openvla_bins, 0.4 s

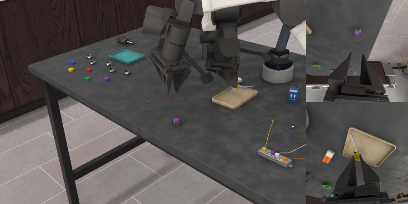R 262 -60 1254, 4 81 58, -22 57 -79, 16. L 54 -34 1099, -20 69 69, -84 24 -48, 30. Camera 597, -7 -88 -47

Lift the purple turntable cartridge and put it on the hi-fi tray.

129 138 134 130 128 127 46 128 128 128 128 128 128 102
